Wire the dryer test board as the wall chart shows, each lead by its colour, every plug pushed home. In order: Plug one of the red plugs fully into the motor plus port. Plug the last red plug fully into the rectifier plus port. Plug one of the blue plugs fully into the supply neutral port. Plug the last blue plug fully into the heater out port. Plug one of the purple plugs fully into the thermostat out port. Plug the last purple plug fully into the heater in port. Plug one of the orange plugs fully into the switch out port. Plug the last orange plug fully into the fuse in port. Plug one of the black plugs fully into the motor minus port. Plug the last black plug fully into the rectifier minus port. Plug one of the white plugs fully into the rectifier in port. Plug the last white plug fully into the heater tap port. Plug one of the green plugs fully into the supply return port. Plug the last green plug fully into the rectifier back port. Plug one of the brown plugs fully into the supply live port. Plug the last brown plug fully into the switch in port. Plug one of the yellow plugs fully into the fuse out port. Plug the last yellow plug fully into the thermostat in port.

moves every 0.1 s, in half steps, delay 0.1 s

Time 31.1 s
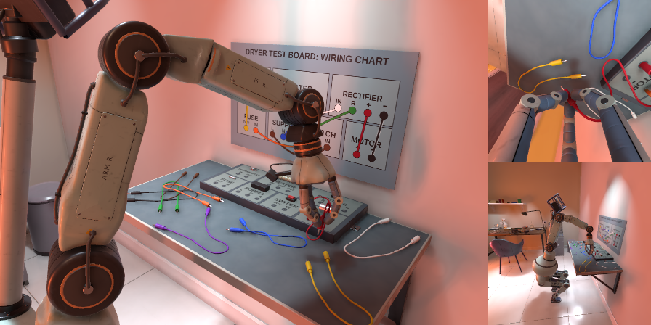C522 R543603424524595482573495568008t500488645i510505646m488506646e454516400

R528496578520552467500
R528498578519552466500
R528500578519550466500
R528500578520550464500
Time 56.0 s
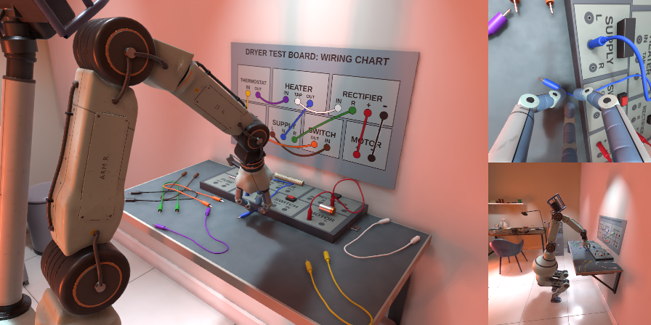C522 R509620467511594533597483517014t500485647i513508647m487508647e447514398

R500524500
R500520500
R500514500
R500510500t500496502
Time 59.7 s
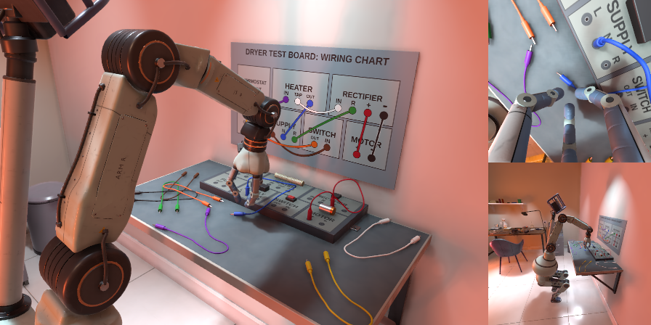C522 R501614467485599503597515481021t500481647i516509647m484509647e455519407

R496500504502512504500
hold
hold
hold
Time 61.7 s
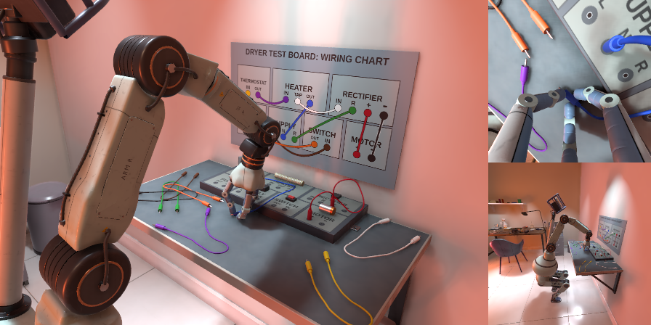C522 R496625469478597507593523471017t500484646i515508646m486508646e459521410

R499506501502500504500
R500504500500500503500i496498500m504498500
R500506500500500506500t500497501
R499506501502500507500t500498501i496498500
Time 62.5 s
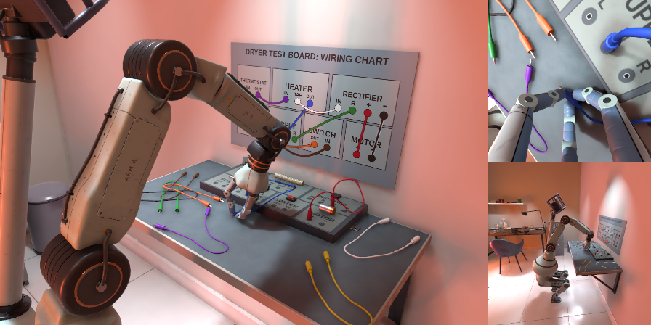C522 R496626469467594510590534472013t500484646i513507646m489506647e462523411

Rt500507497i491495495m509496495
Rt500507497i490495495m510496495
Rm510495495
hold
R499504501
R499500501
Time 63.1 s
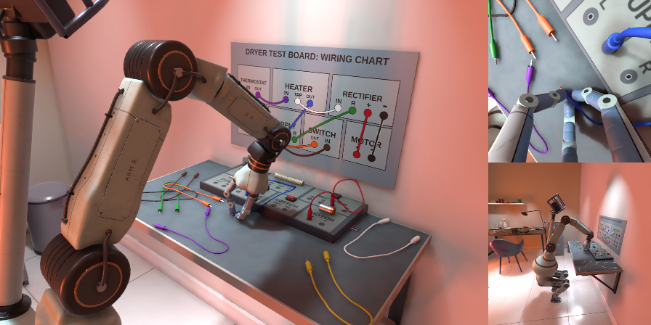C522 R496626469467594510590534472010t500486645i512506646m489506646e462523412

R500494500
R500474500
R503452503498500496500
R512424511492504479500i490495495m511497494
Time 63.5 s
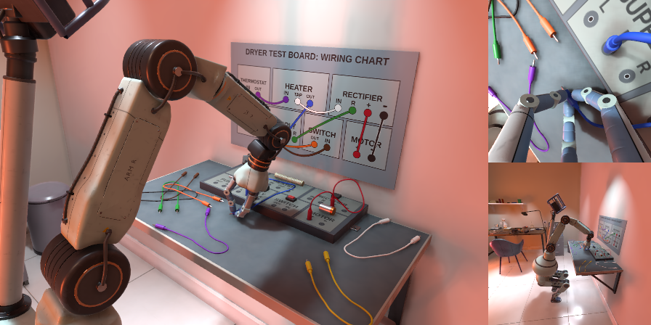C522 R496623469467594510590534472009t500487645i512506646m489505646e461522411

R523406525483506462500
R539408540479508452500
R558424552479508447500i489495495m510497495
R573450563477508445500i489496495
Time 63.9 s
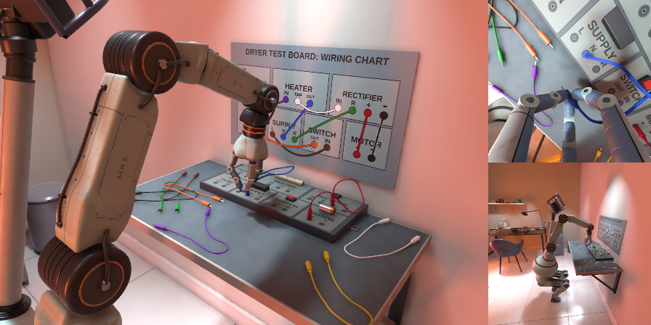C522 R502605474491600500594509466009t500487645i512505646m490505645e455519408

R580474570476510444500
R583492575477510443500i488496494
R583506573479508444500
R571536562477508445500
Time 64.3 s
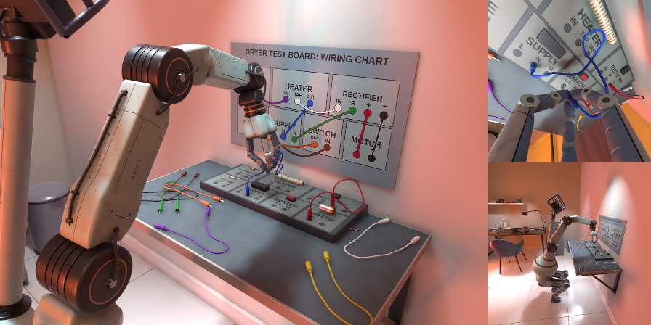C522 R517597486526595485587470462009t500488645i512505646m490505645e460527423

R554564548479506450500i489495494m510495495
R531570529486504465500
R510558510494500483500
R503540500
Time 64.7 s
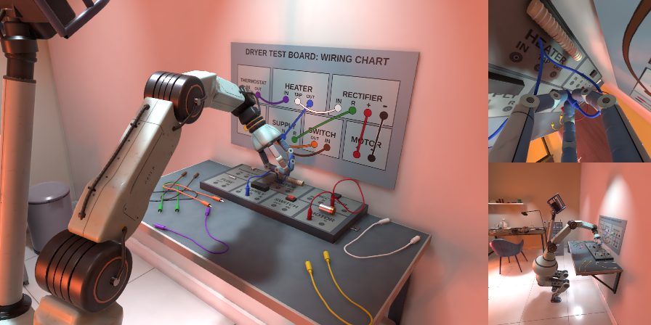C522 R532607498558575468566433465009t500488645i512505646m490505646e463541440

R501522499499500499500
hold
R500504500500500500500
hold
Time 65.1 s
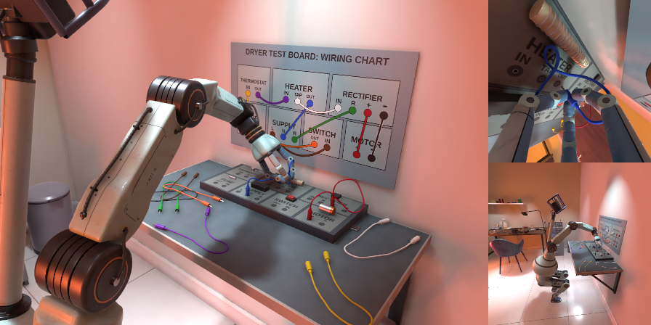C522 R533612498560573467564431466008t500488645i512505646m490505646e463543441

hold
R499504501499500501500
R497508503497500503500
R497510503496500504500
R499510499496500504500
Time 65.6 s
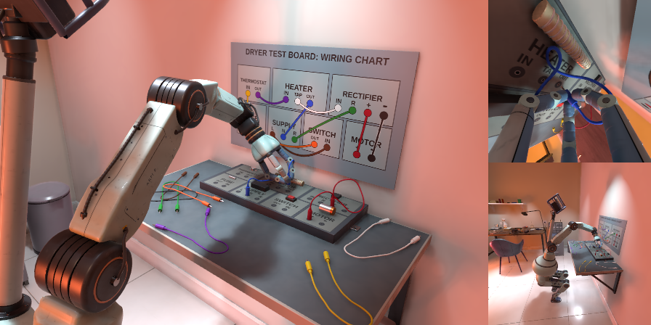C522 R532613498560573467565432466008t500488645i512505646m489505646e463544442

R503510494497500503500
R504508493
R503508497
R500508500
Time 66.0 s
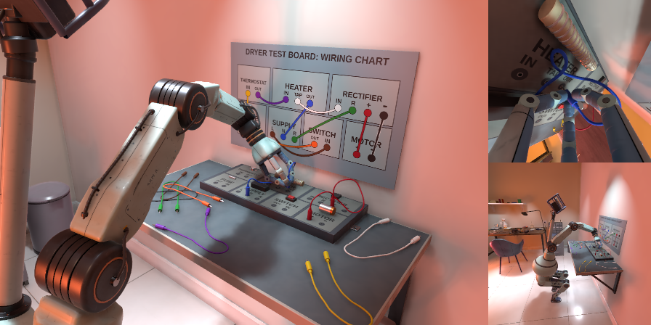C522 R533615497558574465566432468008t500488645i512505646m489505646e464545443

R500510500
R501512501
R501514501
R500512500
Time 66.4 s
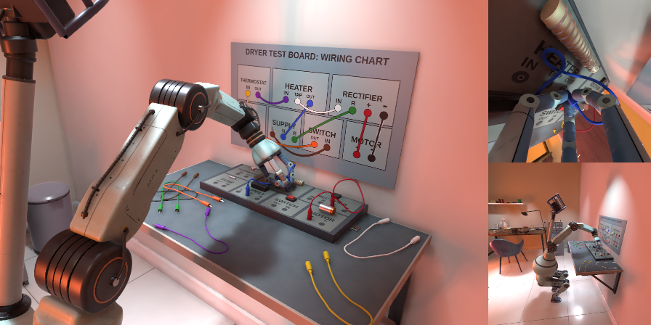C522 R533617498558574465566432468008t500488644i512506646m489505646e464545443

R500510500
hold
hold
hold
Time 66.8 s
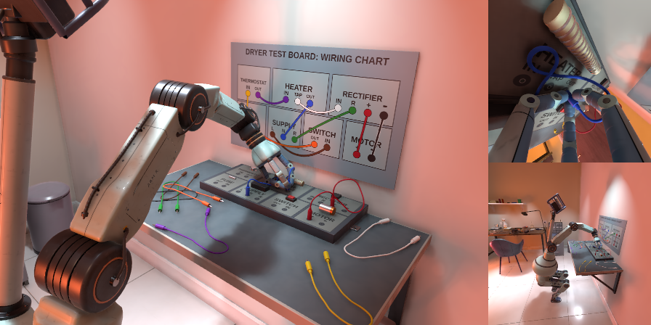C522 R532617498558573465566432468008t500489644i512507646m490506646e464546443

R500506500t500502499i490495495m509495495
R500504500t500499501i496498498m503499498
R500504500503498506500t500494502i502501500m497502500
R501502499506496511500t500493503i504503501m495503501
R503500497508492521500t500492502i505502501m495503501
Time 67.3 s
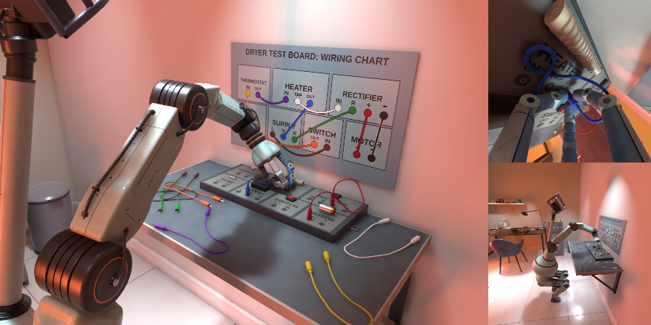C522 R532617498558574465567433468010t500488645i512507646m489506646e464545443

R506494497509488528500i504502501
R506492497514488532500t500494501i502501500
R503490497514488532500t500496501
R503488497514488532500t500499501
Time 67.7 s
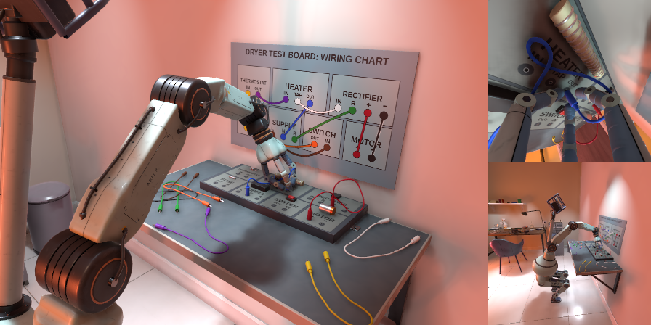C522 R533617498544587476581450469022t500480647i517509647m484509647e466542438

R506488497514488532500t500502500
R506488497515488531500
R504488498514488529500
R504486498512488531500
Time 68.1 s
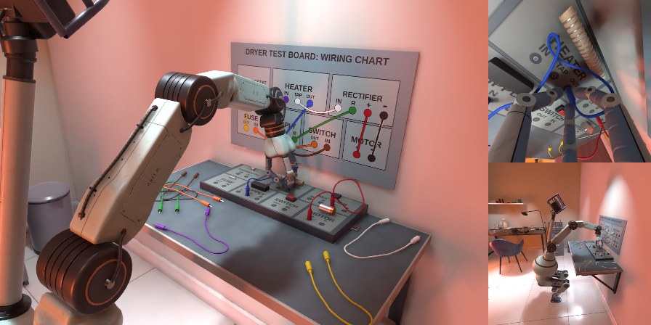C522 R533615497524596489593474473022t500480647i516509646m483509647e470540433

R506488497512490531500
R504490498511492524500
R501492499508494515500
R500498500503496508500
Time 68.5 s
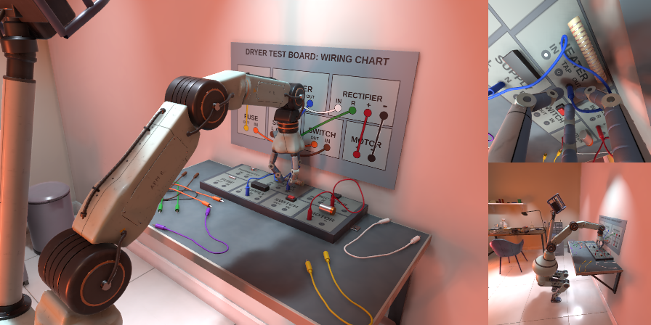C522 R533612497504600499598496480022t500481647i516509646m483510647e475542432

R501500499
hold
hold
hold
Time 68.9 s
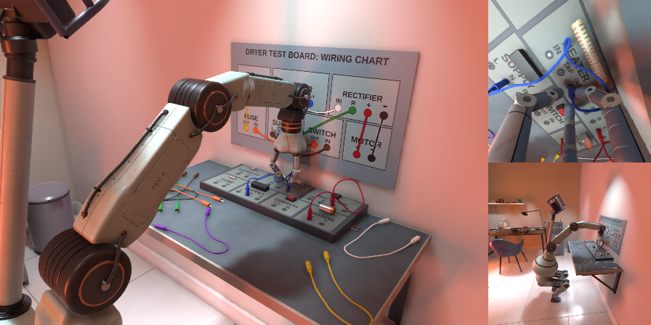C522 R533612497500600500598500481022t500481647i516509646m483510647e477543432

R500498500t500506500i496498500m505497500
hold
R500498500t500506500i496498500m505497500
Rt500505499i496498500m505497499
Rt500504500i496498500
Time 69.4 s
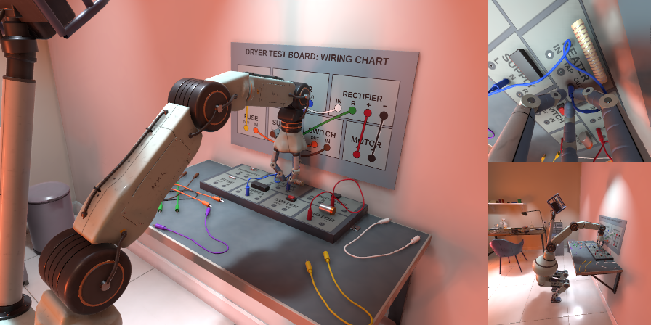C522 R533611497500600500598500481013t500486647i513508647m488507647e476543431

R499502501t500503499i497498499m504498498
R499506501t500509495i488493493m512493493
R500510500t500503498i496498498m504498498
R500514500t500507497i489495495m510495495
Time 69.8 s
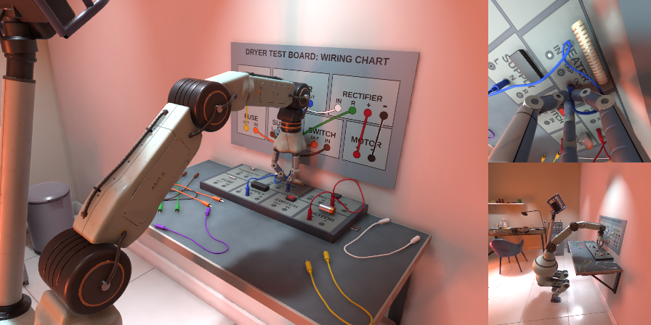C522 R533612497500600500598500481003t500492645i510505646m492504645e476543432

R500518500t500511494i484492490m516492490
R500524500t500513493i481491488m518491488
R500526500t500511494i482491489m517491489
R500522500t500510495i484492490m516492490
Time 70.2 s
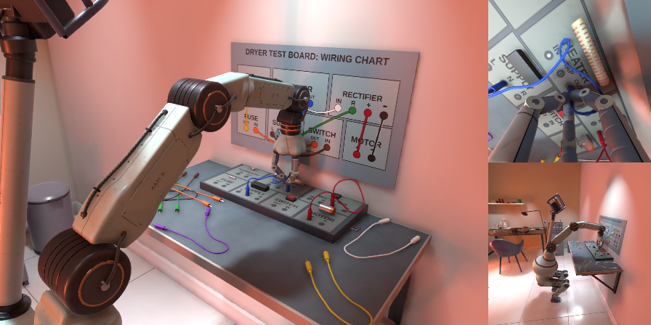C522 R533613497501600500598500481000t500494644i509504645m492503645e477543432

R500524500
Rt500509495i484492491m515493491
R500522500i485493491
R500510500t500504497i490495494m510496494
R500500500t500494501i500501499m500502499
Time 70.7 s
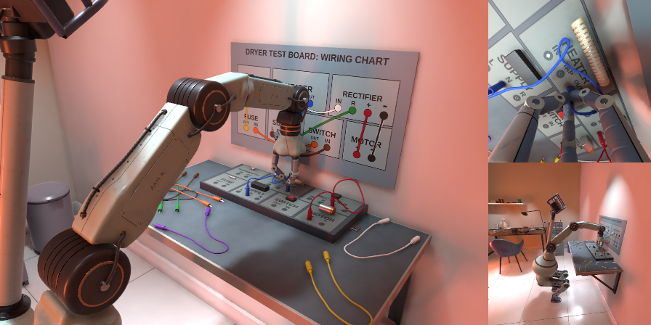C522 R533614497501600501598499481000t500494644i509504645m492503645e476542431

R500496500t500488502i506505501m492506501
R500494500t500487503i507506502m491507502
R500494500t500491502i507506502m491506502
R500494500t500497500i504503501m496503501
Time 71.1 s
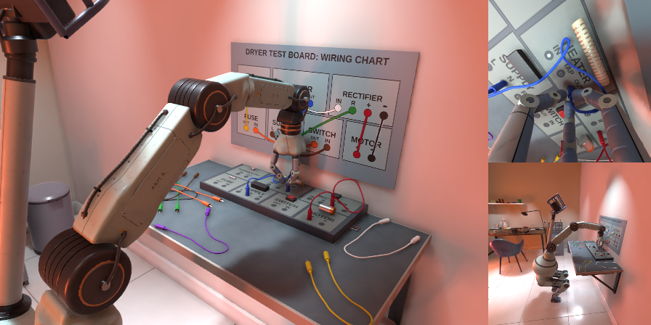C522 R533613497500600500598500481010t500487645i512506645m489506645e476543432

Rm499501501
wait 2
Rm501499500
Ri500500501
R500498500t500500501
R500494500
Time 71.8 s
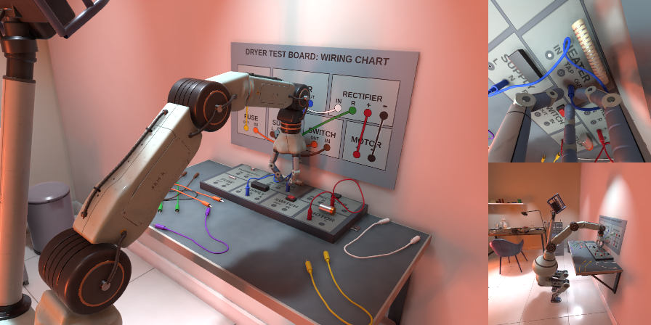C522 R533612497500600500598500481022t500481646i517510647m484509647e476542432

R500482500i499499500
R500466500
R493448496500502500500i500500499
R477432486
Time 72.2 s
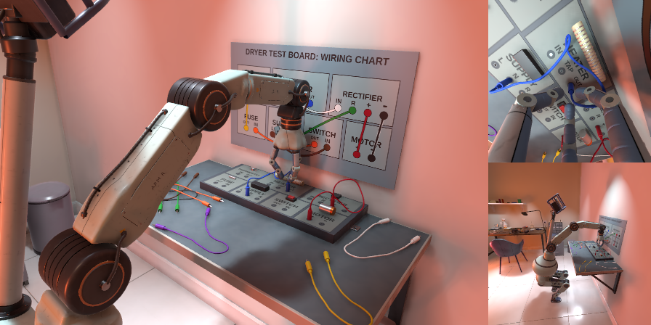C522 R533609497500600500598500481021t500481647i516509647m484509647e476542431

R455438474500504503500
R435466464502506504500
R421490456502508507500
R412496453502510507500
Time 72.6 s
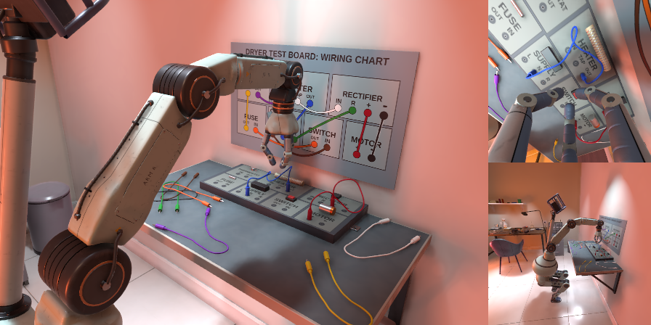C522 R524597492499600501598501478021t500481647i516509646m484509647e469533425

R408498449502510507500
R407500447502510507500
R404500448502510507500
R402500446502510507500
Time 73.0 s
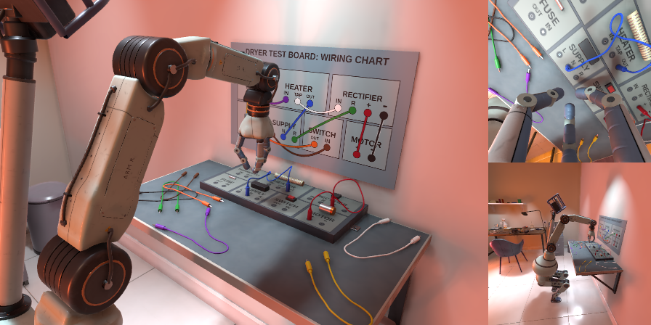C522 R507596482495600503596506472021t500481647i516509646m484509647e456520410

R404502445502512507500
R404504445502512507500
R404506448500510508500
R402508446500510508500
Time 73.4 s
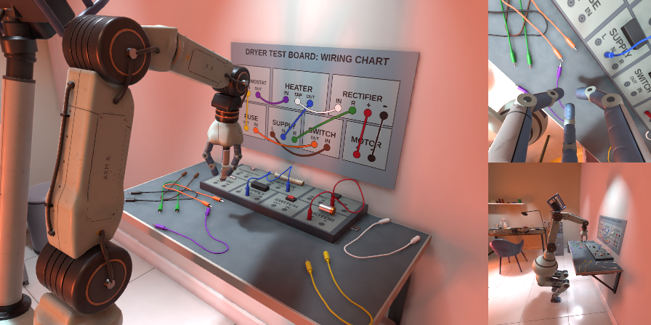C522 R482597469491599506592511463021t500481647i516509646m484509647e444513394

R402512446502510507500
R402518446502510507500
R411532452502510507500
R425550462502510507500
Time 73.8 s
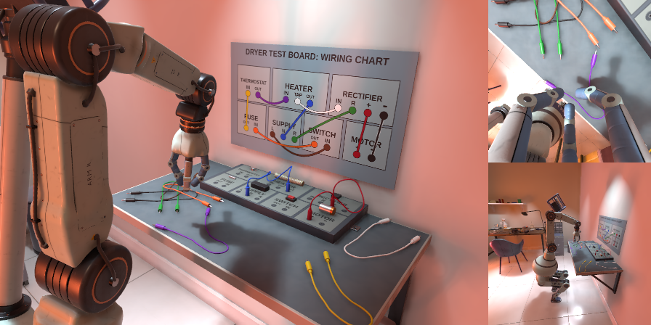C522 R460600457487599508589515456021t500481647i516509646m484509647e436511376

R445556473500506506500
R470550485
R487538496500502503500
R496524502
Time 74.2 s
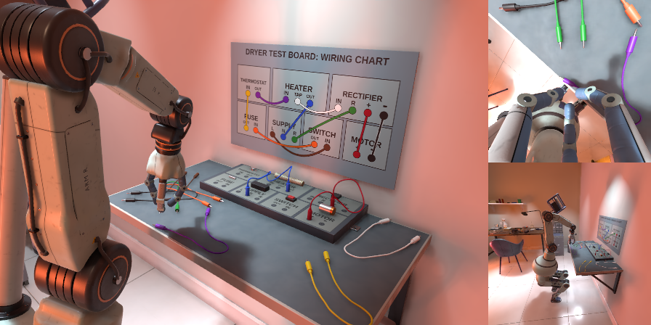C522 R449610451484598509586518452021t500481647i516509646m484509647e437511370

hold
R500502500
hold
hold
R500506500t500502499m501499499
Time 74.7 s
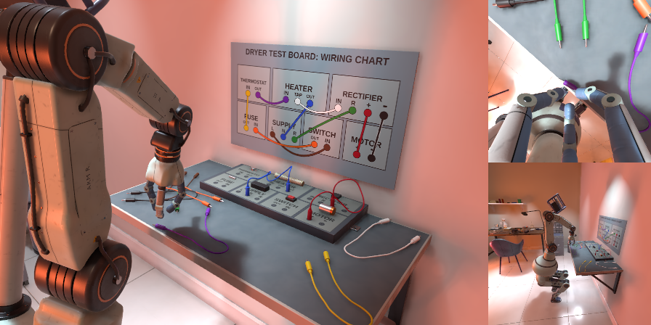C522 R448614451483598509585519452021t500481647i516509646m484509647e437511372

R497516500500498500500t500505498i495497498m506497497
R493526502499496499500t500501500i500501500m501500500
R492534503500494497500t500503499i496498499m504498499
R493534502t500505498i494496497m506496497
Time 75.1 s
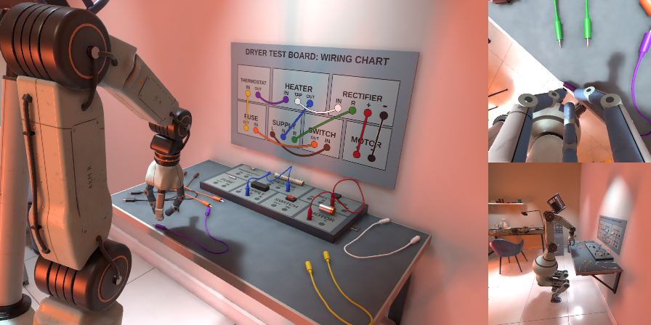C522 R447617451483598509586519453015t500484646i514508645m487507645e438511374

R496528499500498500500t500499501i500500501m499501501
R500520500t500497501
R501514501
R500512500i502501501m497501501
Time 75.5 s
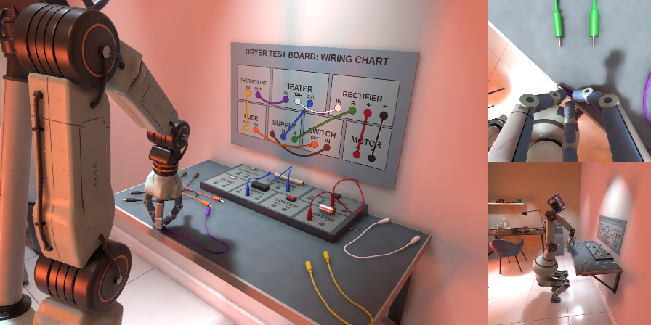C522 R446624451484598508587518455013t500485646i513507646m488507646e440511378

R499510499
R497508500501500501500
R496508502502500504500
R496508502502500504500t500499502
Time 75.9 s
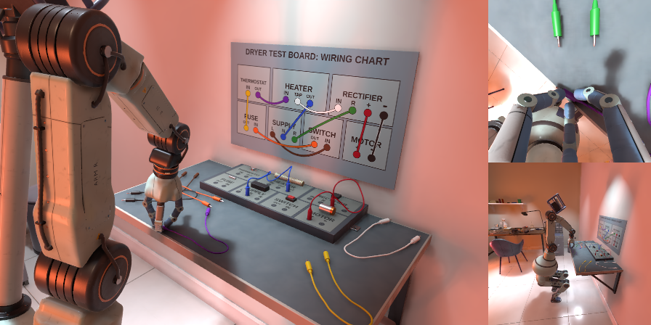C522 R446625451483598509587519455017t500484646i514508646m485508647e440511378

R496506502502500504500t500498502
R497506500502500504500t500496503
R499506501502500504500
hold
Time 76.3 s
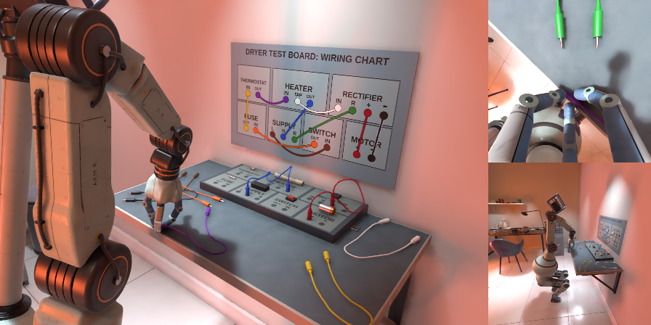C522 R445625452480597511586523455016t500485646i514508647m485508647e439511379

R500506500500500503500t500498501i496498500m505498500
R500506500503500506500t500499500
R500506500504500507500i496497500m505498500
R497506500505500510500i500500499
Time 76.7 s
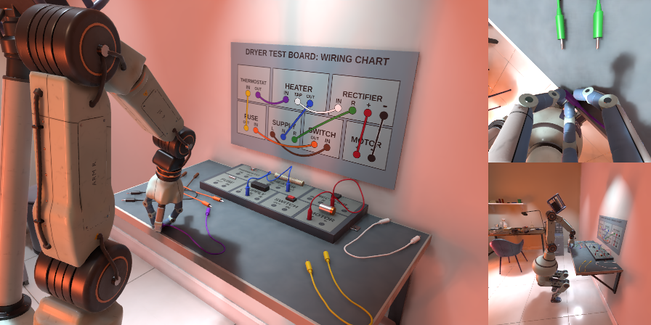C522 R445625452476596513585527456014t500484646i513508647m488507647e439511379

R497508500505500513500t500503499i496497497m504498497
Rt500506498i492495496m507495496
R496506502t500506497i490495495m508495495
Rt500506497i490495495m509495495
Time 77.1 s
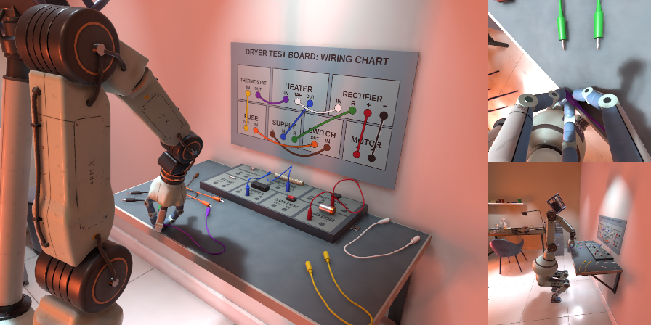C522 R445626452470594516583534456012t500485646i512507646m489506646e438511381

Rt500507498i489494495m510494495
Rt500506498
R497500500
R497494500
R499476501
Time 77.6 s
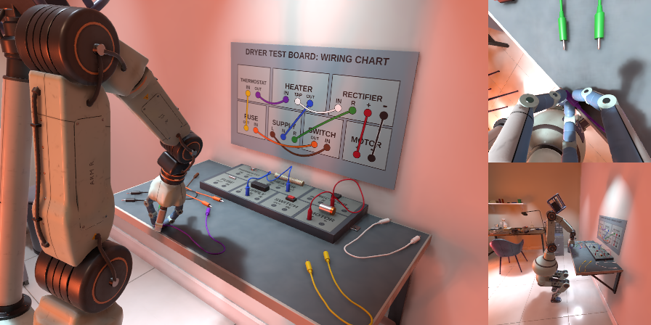C522 R445626452470594516583534456010t500486645i512507646m489506646e438511380

R502456504500500497500
R510432515497500492500m511496494
R519414529492498485500m511497494
R535418550488498478500i489496494
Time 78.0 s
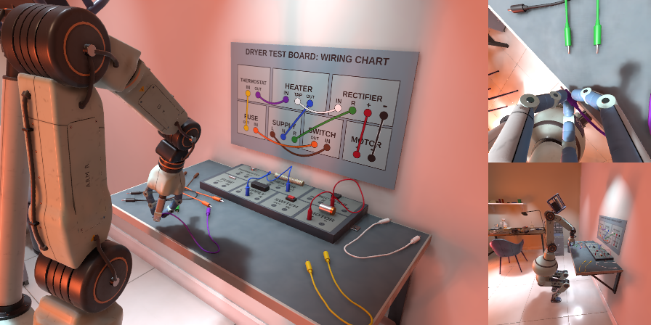C522 R445616453473595515584531456009t500487645i511505646m489505646e436511375

R547432567486498471500
R556452580485498466500
R560468587485496466500m512497494
R563482590485496469500
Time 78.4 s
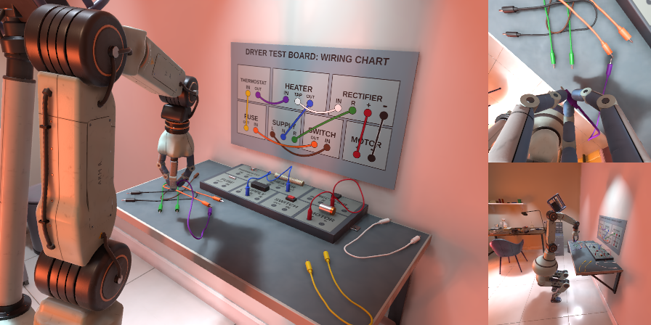C522 R456601466493600505589509456009t500487645i511506646m489505646e442512383

R565488592486498468500
R565494589485498466500
R565498589485496466500m512497494
R563500590486496468500
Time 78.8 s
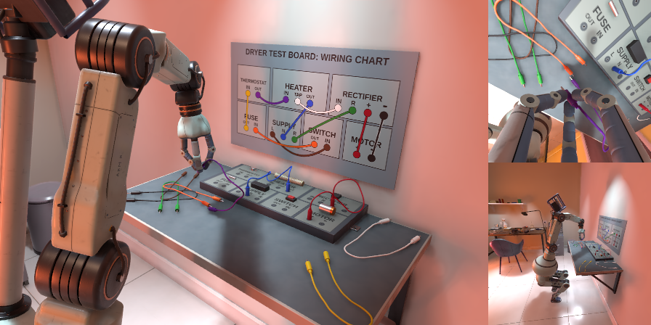C522 R470597486516598493589482458009t500487645i511506646m489505646e447517407

R563502590486496468500
R563504587486496468500
R562506586486496468500i488496494m512497494
R560508582488496469500
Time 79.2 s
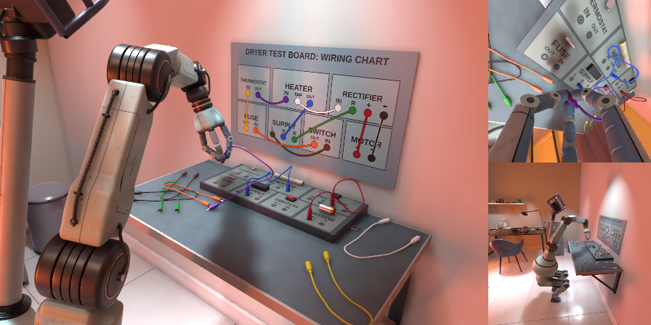C522 R483597503536592484584460463009t500487645i511506646m489505646e449529430

R557516576486496471500
R549540565488496472500t500504498
R538562550489498476500
R522564529492498485500
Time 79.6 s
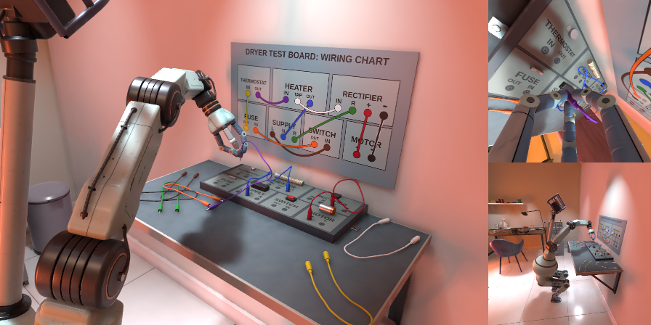C522 R497600521557578476572438470009t500487645i511506646m489505646e449547450

R509554511
R504534501500498497500
R503518500m513498494
R500508500
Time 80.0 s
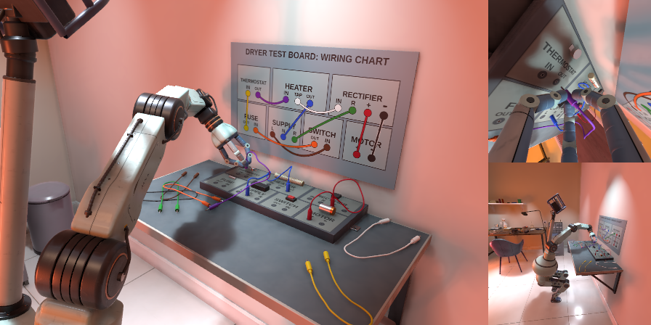C522 R500611525563573474568432472009t500487645i511506646m489505646e449555456

hold
Ri488497494
Rt500503499
hold
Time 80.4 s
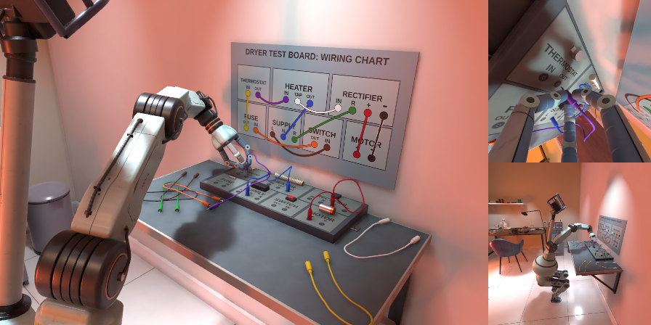C522 R501612525563573474567432472009t500488645i511506646m490506646e449555456

R499504501
R497508500
R497510500
R500510500499500499500
